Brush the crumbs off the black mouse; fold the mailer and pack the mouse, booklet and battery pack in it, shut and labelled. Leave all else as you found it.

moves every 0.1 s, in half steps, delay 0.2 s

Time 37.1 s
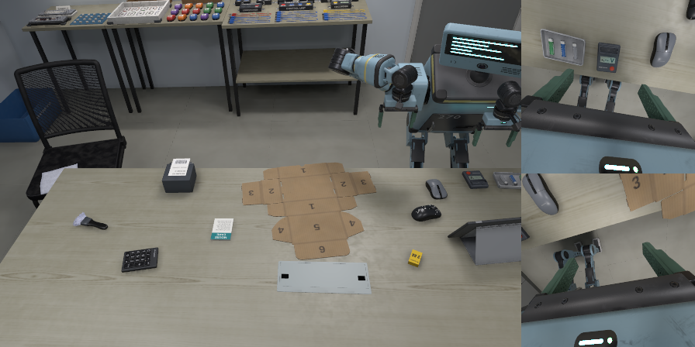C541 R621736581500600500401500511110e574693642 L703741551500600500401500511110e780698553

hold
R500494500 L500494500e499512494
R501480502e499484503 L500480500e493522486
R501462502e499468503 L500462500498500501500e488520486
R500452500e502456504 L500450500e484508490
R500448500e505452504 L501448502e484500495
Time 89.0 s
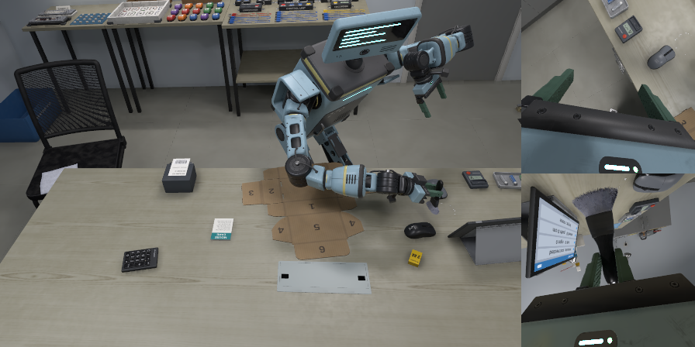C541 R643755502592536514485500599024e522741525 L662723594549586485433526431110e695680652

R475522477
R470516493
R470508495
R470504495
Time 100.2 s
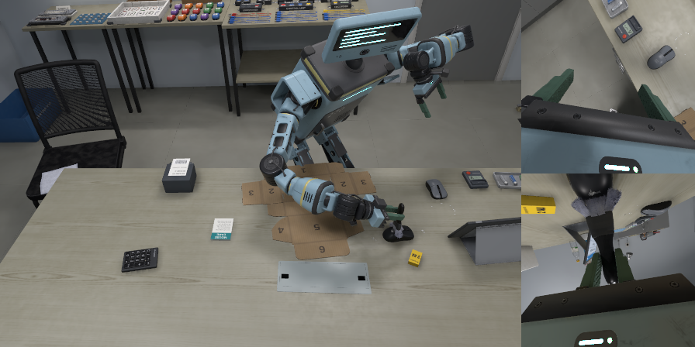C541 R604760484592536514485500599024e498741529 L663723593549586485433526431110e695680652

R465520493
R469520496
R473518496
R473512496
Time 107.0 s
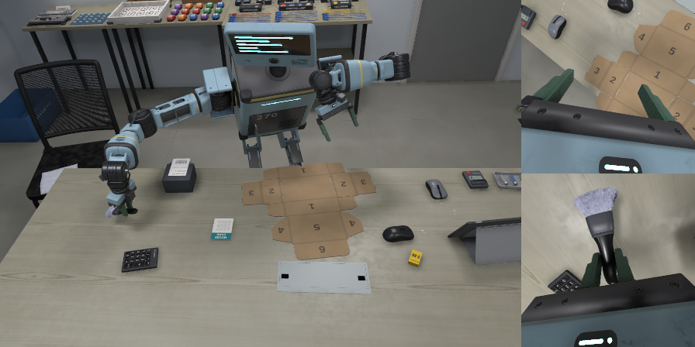C541 R352771512489599506534498594024e367720585 L564723558539586467411526464110e617680598

R390514500507500526500
R394518500507500526500
R414540499505500522500
R439564500502500517500
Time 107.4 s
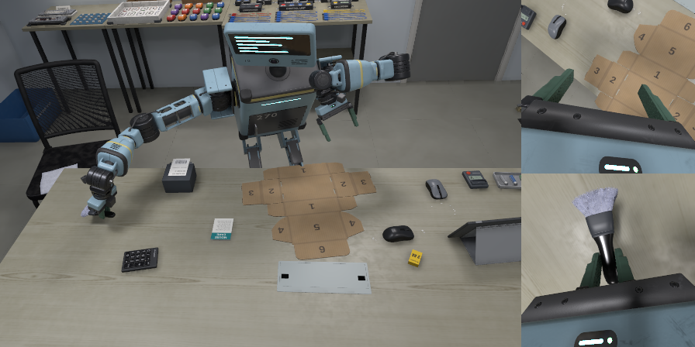C541 R329774513471595512535499594024e370721580 L564723558539586467411526464110e617680598

R470568498
R490560498
R499534498
R502512499500500500500
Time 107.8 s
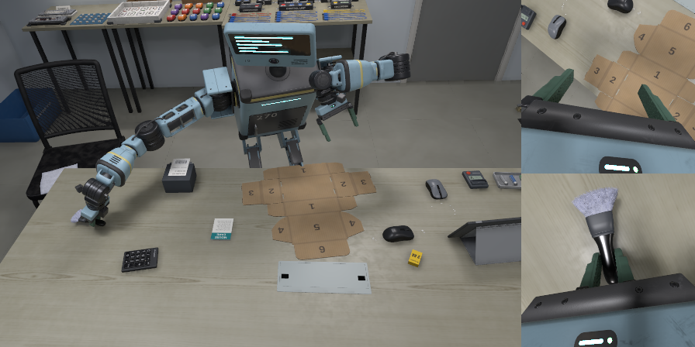C541 R317786514462591514535500594024e376726573 L564723557539586467411526464110e617680598

hold
hold
hold
hold
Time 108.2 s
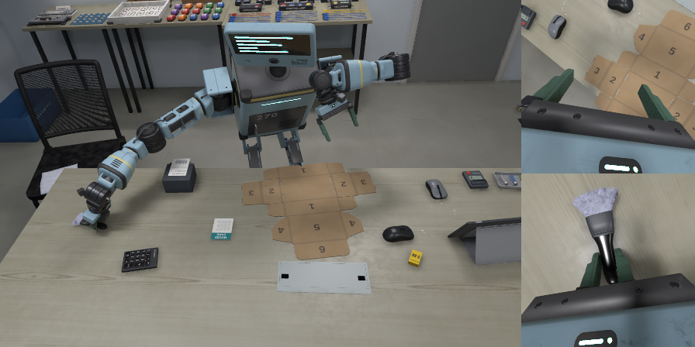C541 R318789514462591514535500594024e377728572 L564723558539586467411526464110e617680598

R501500497
hold
hold
hold
R500500500500500500526
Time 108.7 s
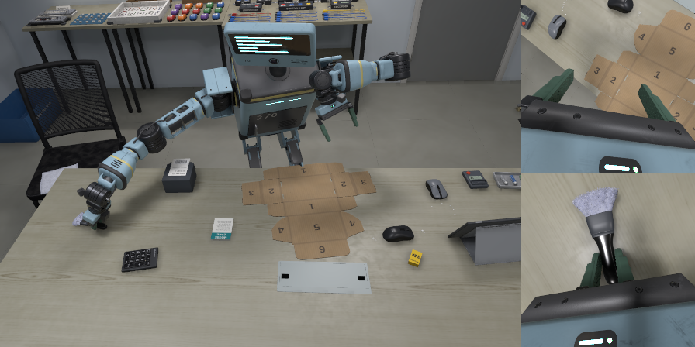C541 R318789514462591514535500594024e377728571 L564723557539586467411526464110e617680598

hold
hold
hold
hold
hold
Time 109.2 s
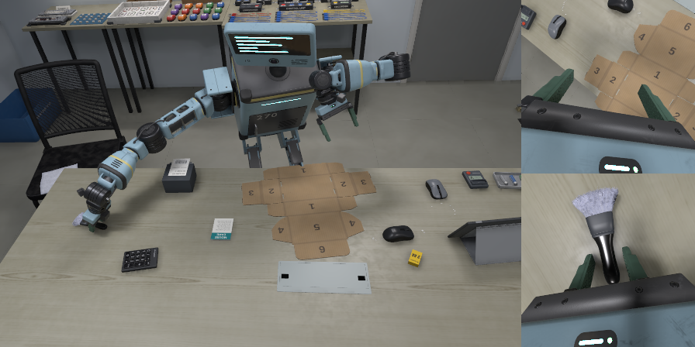C541 R318789514462591514535500594050e377728571 L564723558539586467411526464110e617680598

R502476499
R502434499
R498402501
R498394501
R498394501
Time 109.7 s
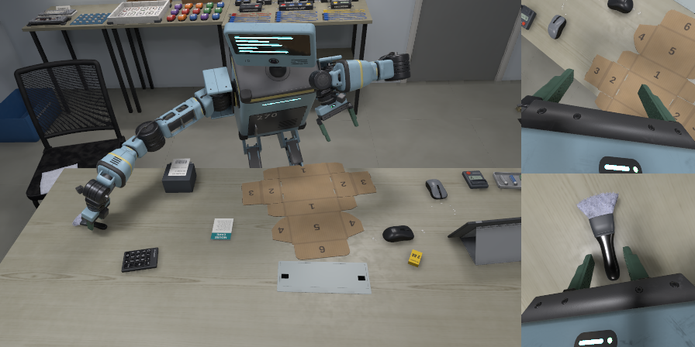C541 R318783513462591514535500594050e376726573 L564723557539586467411526464110e617680598

R500396500501500502500
R500420500
R500462500
R500492500
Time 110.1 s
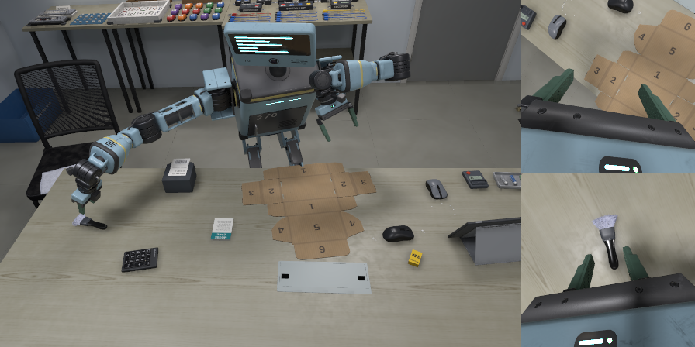C541 R318760514462591514535500594050e375717573 L564723557539586467411526463110e617680598

hold
hold
B499502499
B494508495
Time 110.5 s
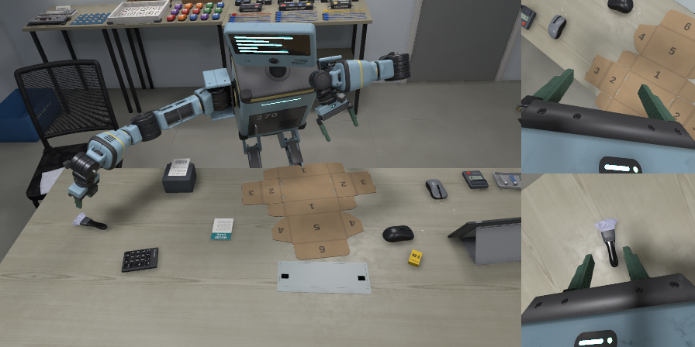C541 R318755514462591514535500594050e375715573 L564723557539586467411526464110e617680598

B488515489
B483522483
B479528478
B476532476
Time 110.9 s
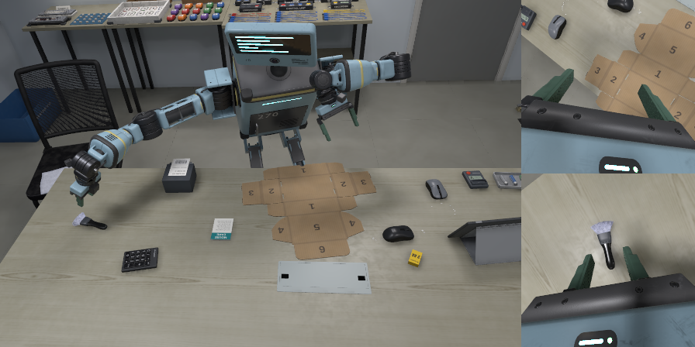C541 R318756519462591515537500593050e376715578 L565723559538586467410526465110e619680599

B475533475
B475532476
B477529478
B481524482
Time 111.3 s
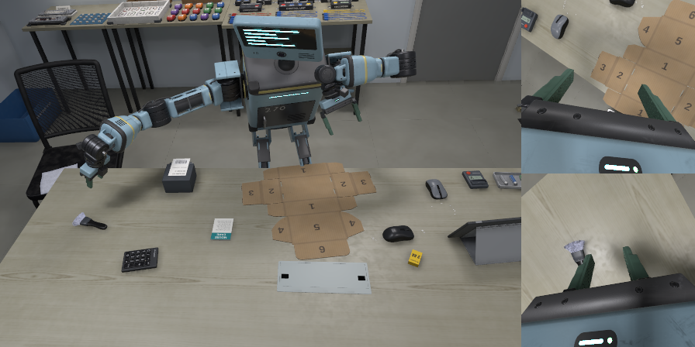C541 R320755545463591518543500590050e382715599 L569723567536586464408526471110e625680603

B487518487
B493510492
hold
hold
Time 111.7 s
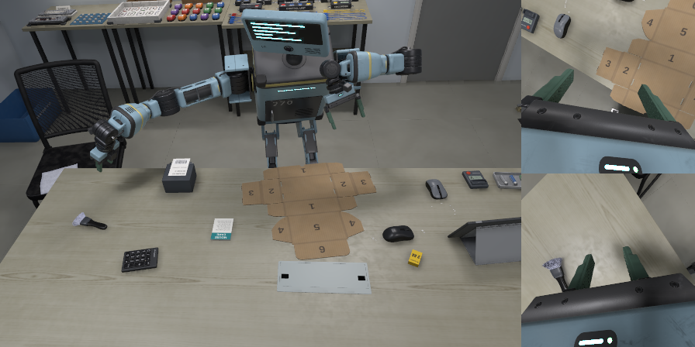C541 R323755565464591519548500588050e388715616 L573723575534586462406526476110e631680606

hold
hold
hold
hold
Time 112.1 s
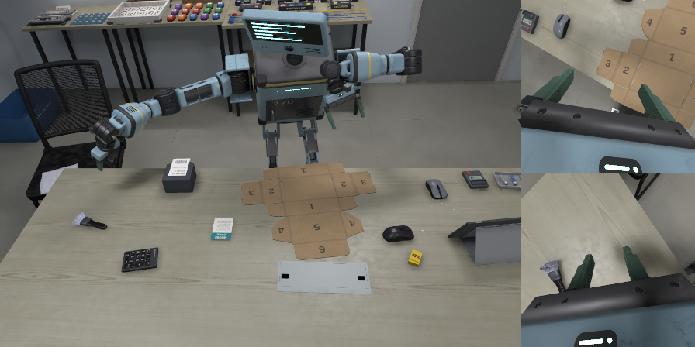C541 R322756566464591520548500588050e388715617 L572723574534586462406526477110e631680606

hold
R531504491501488497500 L500510491501500502460
R564508485502476495500 L501520484505502504460
R583510482503470494500 L503528480507502505460
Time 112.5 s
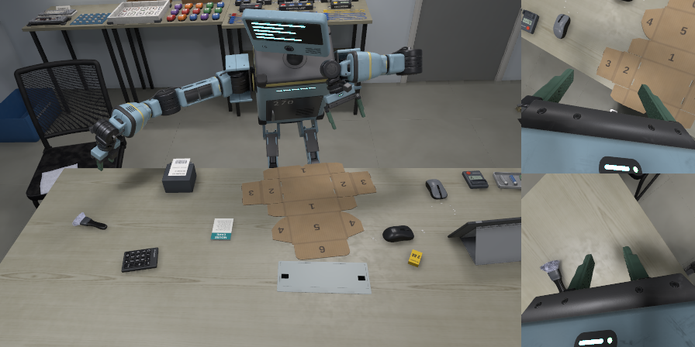C541 R323755567464591520548500588050e388715617 L573723574534586462406526477110e631680606

R592512482504468491500 L502530479506502508460
R602516479504464491500 L502532474506502508500
R605516477504462491500 L501534472508502507500
R607514476503462489500 L502534474508502507500
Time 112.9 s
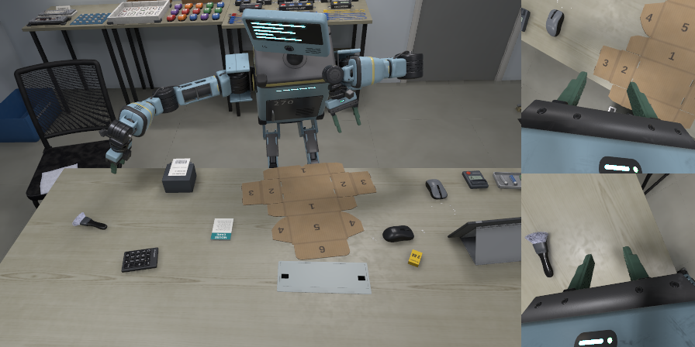C541 R339757562465592514529496596050e384717626 L573728570530589465405523479062e633684605

R607514476505462488500 L501534475506502508500
R607514476503462489500 L502534474505502506500
R609514475504462491500 L502534474505502506500
R605514477504464491500 L502532474506502508500
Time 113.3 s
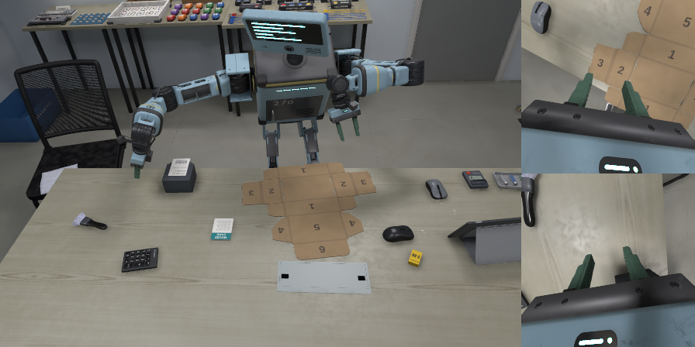C541 R361760557467594507501493600050e382719629 L573736564524592470404519481051e634690604

R607514476503462489500 L501532475506502508500
R607514476503462489500e514504470 L501532475506502508500
R605514477504462491500e517502464 L502534474508502507500
R605514477504462491500 L502534474508502507500
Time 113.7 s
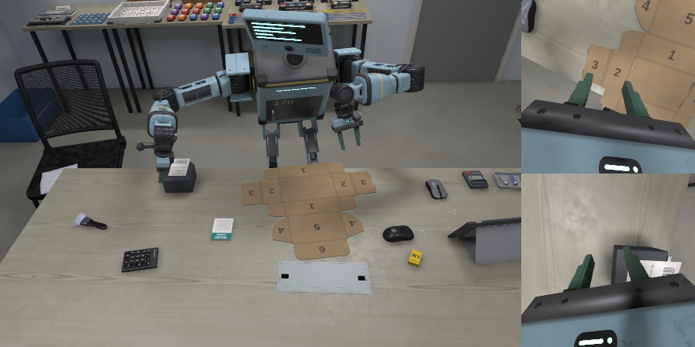C541 R384763551472596501473491596050e384720625 L574743559519595474402515484051e635695602

R607514476504462491500 L502534474506502508500
R605512477504462491500 L501532475506502508500
R605514477504462491500 L502532474505502506500
R605514477503462489500 L502532474505502506500
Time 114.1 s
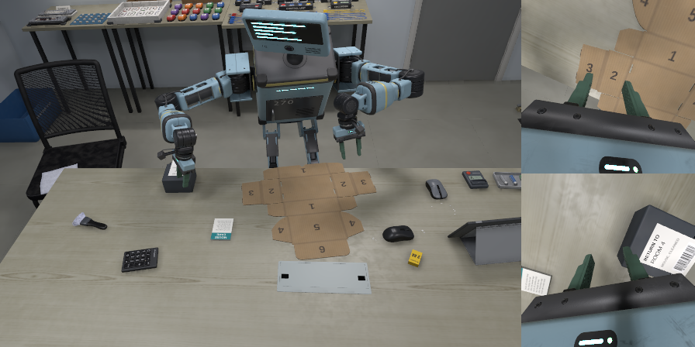C541 R407766545479598497447491584050e388722617 L574750553513597479402510486051e635700601

R606514479503464489500 L502532474506502508500
R606512479504464491500 L501534475508502507500
R606512479504462491500e546506449 L501532475508502507500e491514491
R605512477504462491500 L502532474506502508500
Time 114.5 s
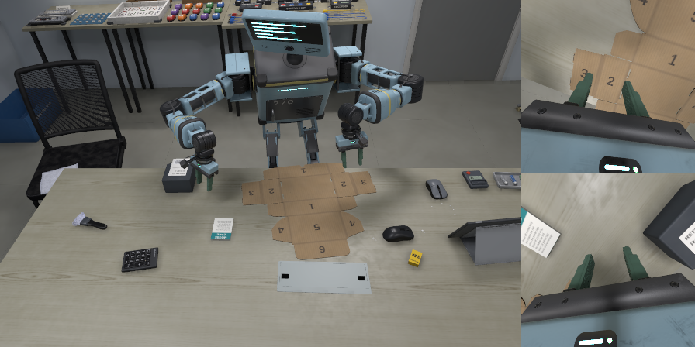C541 R429769540487599495425493566050e395725607 L574757547508598484401506488051e634705600

R605512477503462492500 L502532474506502508500
R608514478504462491500 L502532474506502508500
R604514480504462491500 L502532474506502508500
R604514480504464491500 L501532475505502506500
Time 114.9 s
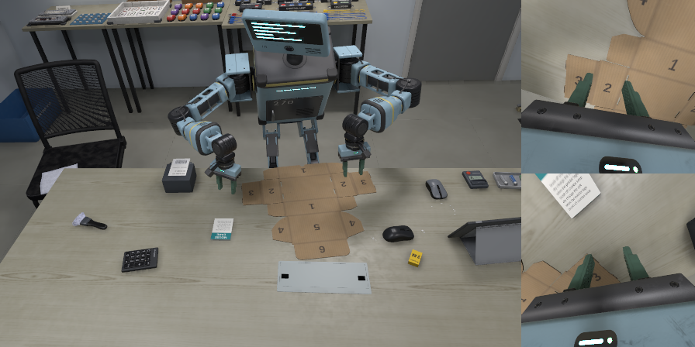C541 R452771535494600495409497541050e406727595 L574764542502599490401501489051e632709598

R607512481502464490500 L501532475507502505500
R607512481502462490500 L502532474508502507500
R604512480504462491500 L502532474506502508500
R588510484503468492500 L502528479505502506500
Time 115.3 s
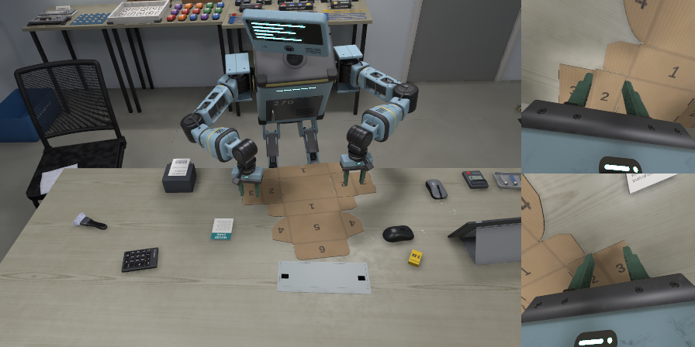C541 R475774530502600498401502515050e421729586 L575771536497600495400497491051e629714595

R549506490500482496500 L501516488
hold
hold
hold
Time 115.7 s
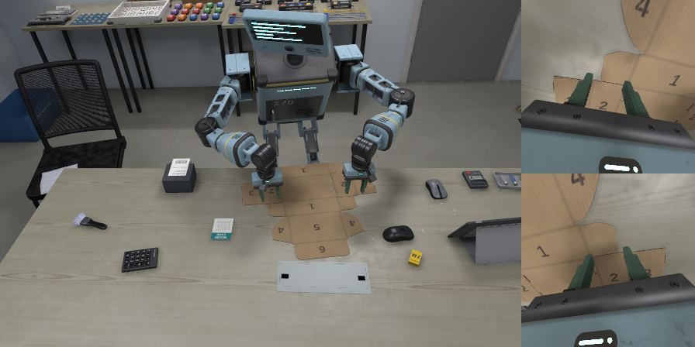C541 R493776526507600501401507493050e434730580 L575776532493600500401493492051e626717594

R500500500
R500502500 L502502499
R498530496500502500500 L498528496
R496566493500504500500 L496564493
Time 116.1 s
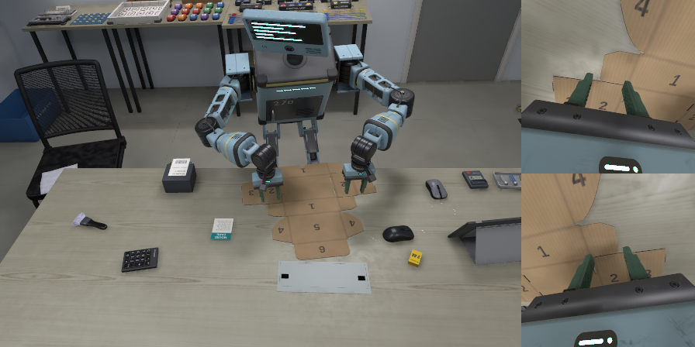C541 R492776526507600500401507493050e434730580 L575776532493600499401493492051e626717594

R496574493 L496572493
R498554496 L498552496
R500528500 L500526500
R501510502500500500500
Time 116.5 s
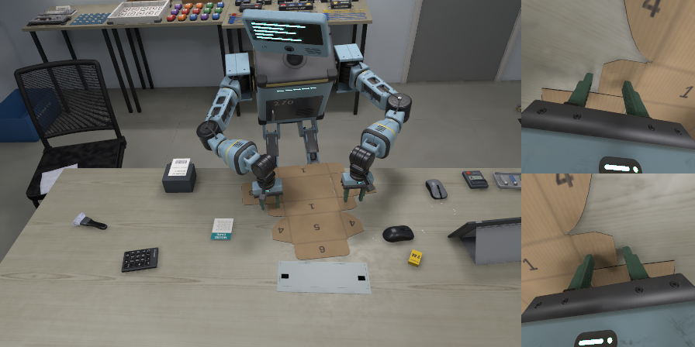C541 R491788525507600500400507494050e435735581 L574788531493600500401493492051e624723593

hold
hold
R512504501502502499500 L488504499501498502500
R521502502 L477502498
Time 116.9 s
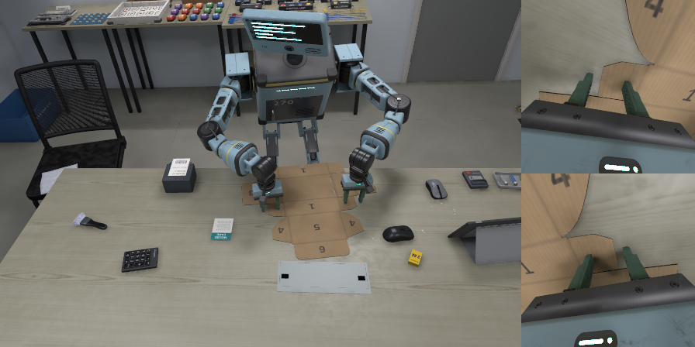C541 R492790525507600500400507494050e435736581 L574789531493600499401493492050e624724593

R528500501 L472500499
R521500502 L477500498
R514496502 L486496498
R512492501 L488492499
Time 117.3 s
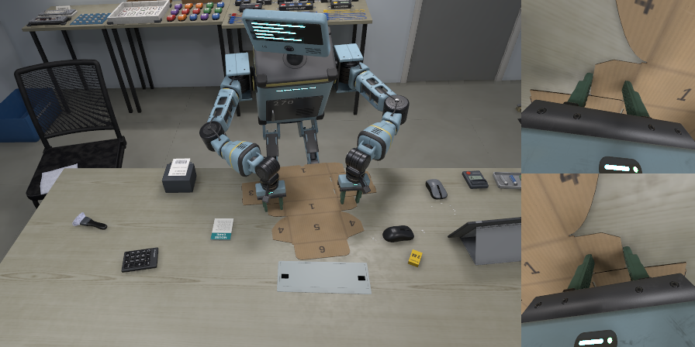C541 R495790525506600501400506496052e438736580 L571789530494600499401494491052e622724592

R510484502 L488484499
R510478502 L488478499
R514472502 L484472499
R519468502 L481468498
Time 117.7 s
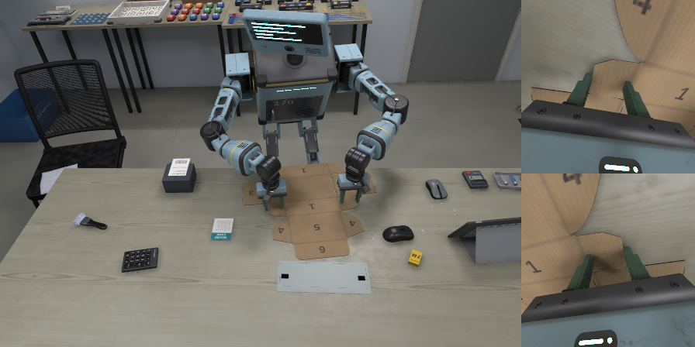C541 R495788525506600501400506496052e439736580 L571787530494600500401494491053e621723591

R526464502 L474464498
R531464504500500496500 L468464499
R540464504501500484500 L460464496498500514500e494484497
R547468503502500474500 L453468495498500526500
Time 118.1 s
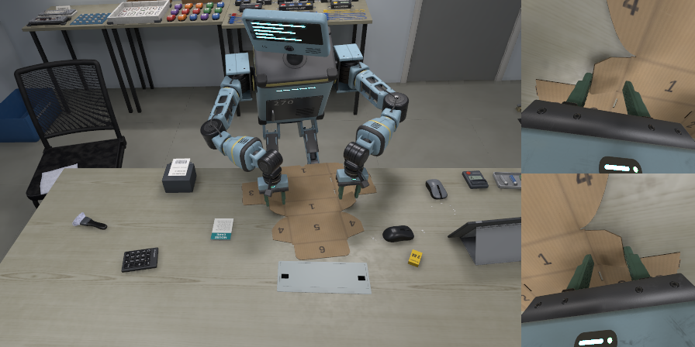C541 R497781525506600500400506496052e440733579 L569780530494600499401494491053e620720591

R554474504502500465500 L445474494496500536500
R558482504504498460500 L443482494496502540500
R558496504503498458500 L441496494497502542500
R558510504504500460500 L440510493497500542500
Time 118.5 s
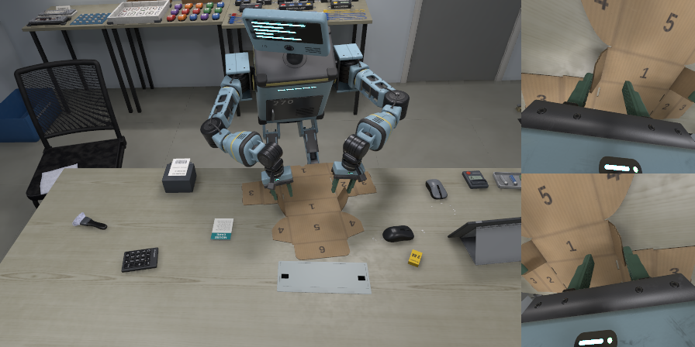C541 R506773526523597500403523496050e440731578 L560772529477597497403477491051e620718591

R555530501504500460500 L445530494496500540500
R547548500504500460500 L456548493496500540500
R532548501502500461500 L469546496496500540500
R517542502501500463500 L484544499496500536500
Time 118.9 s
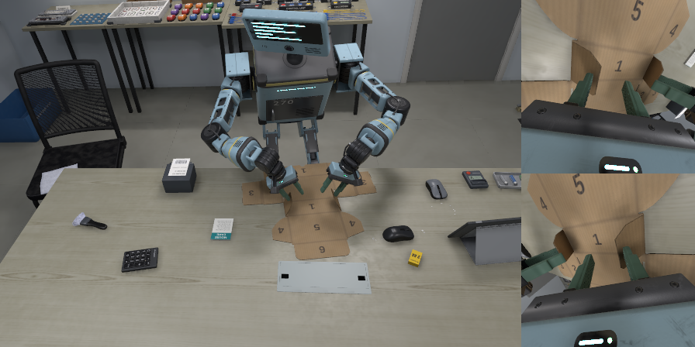C541 R518775526550587503413550496050e440738580 L548774528451587496414450492050e622726592

R505528502502502477500 L494530501496500522500
R499506498502502495500 L500506500498498505500
R490462498498500519500 L509462500502500481500
R479428499496500540500 L519428502504500460500
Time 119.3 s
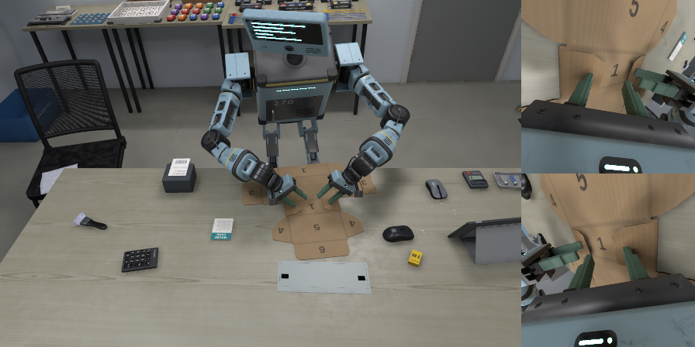C541 R521782526567575503425567497050e438749585 L545782528434575494426433494050e624738596

R464420505496500549500 L532418510506500450500
R447436514498500548500 L549434522507500452500e496414488
R426464527499500537500 L569464538504500464500e531442513
R408488536498500526500 L584488554503500476500e560470534
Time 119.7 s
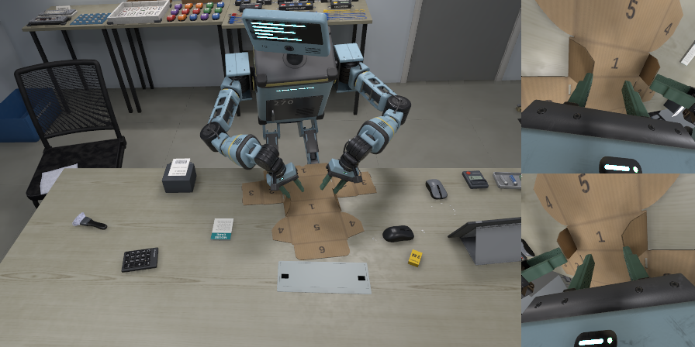C541 R516769527543590502410543496050e439737580 L550768530457590496410457492051e623725592

R402500541498498519500 L589500560502500483500e570486545
R401502544499498516500 L589500560502500483500e568488548
R401504544499500516500 L588502562502500483500e565488552
R401502544500500518500 L588502561502500483500e558486551
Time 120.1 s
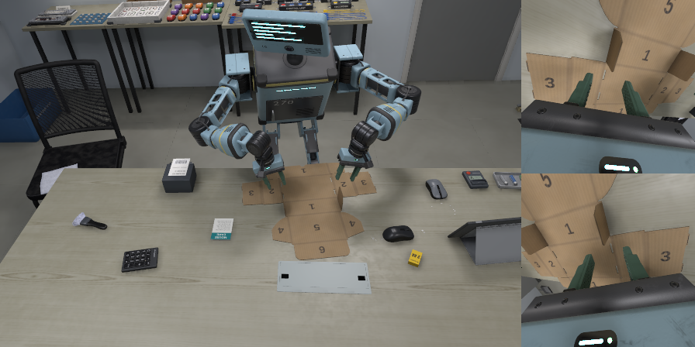C541 R497766535526597501403526495050e428731582 L568765540474597497404474491051e633716598

R401502544500500518500 L589502560502500483500
R405510542500500518500 L587510559502502483500
R424538535500500513500 L569536547504502487500
R447566523500500509500 L549564533504500491500
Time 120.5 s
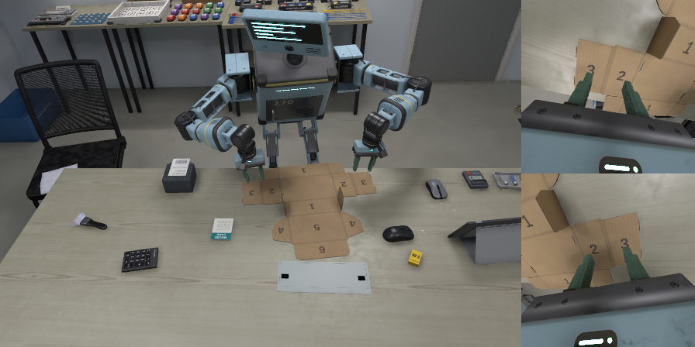C541 R476766545513599500401513496050e412729591 L587766553487599498401487491051e646713609

R470590511 L525590518502500495500
R491594505 L508594507
R501576502 L500576500
R502550499 L499550498
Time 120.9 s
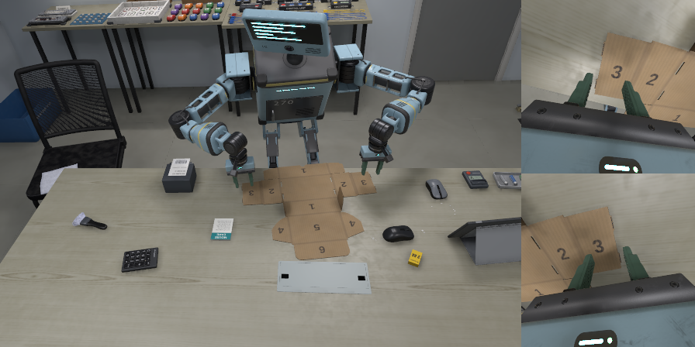C541 R466781550507600500400507496050e404733599 L596780559493600499401493491051e653718617

R502526499 L500526500
R500508500
hold
hold
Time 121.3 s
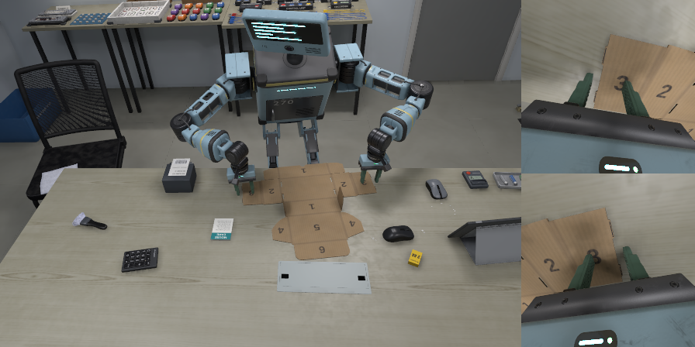C541 R466790550507600500400507496050e404737600 L597789559493600499401493491050e652723616

R511504499502498499500 L489504497e493496490
R521502498502496499500 L479502490501502502500e486496482
R529500499 L475502490
R524500499 L478500493
R513496500 L485496497
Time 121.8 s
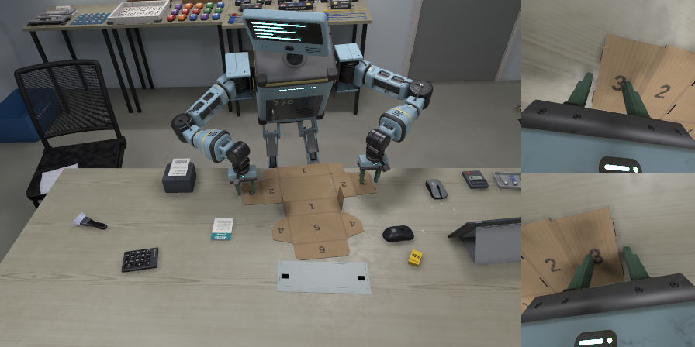C541 R467790550506600501400506495050e406738599 L595789558494600500401494492051e651722614

R509490500 L487490497499502503500
R510482502 L488482499
R513474503 L488476499
R515468503 L486468498
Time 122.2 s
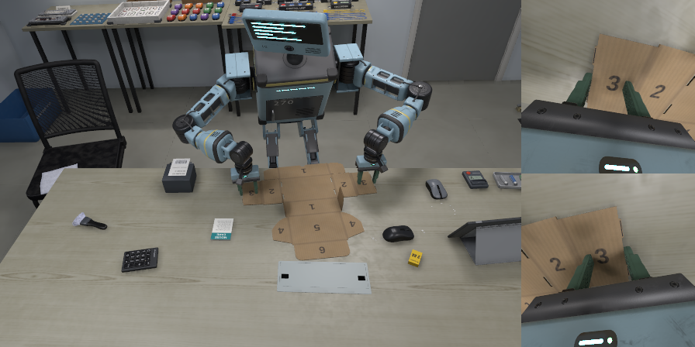C541 R469789549506600501400506494052e407738598 L593789558494600500400494492053e650722613

R521464501 L480462497
R528460501 L471460497
R535460502500498496500 L464460496
R547460505 L453460495
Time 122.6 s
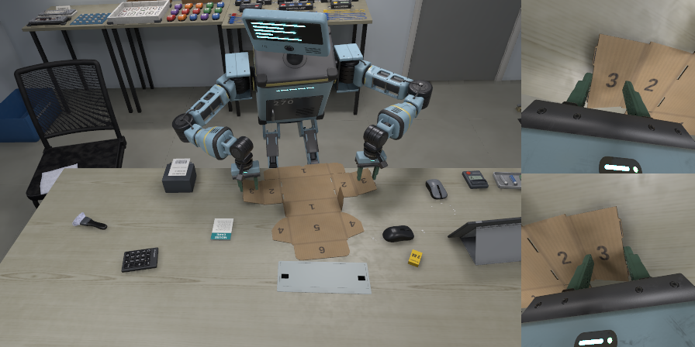C541 R470783550505600501400505495052e407735597 L592783558494600500400494492053e650720613

R559466506e531486473 L441464494
R570474505 L429474494498502505506e470486468
R570488505 L428488492e464490465
R547500503 L453500495
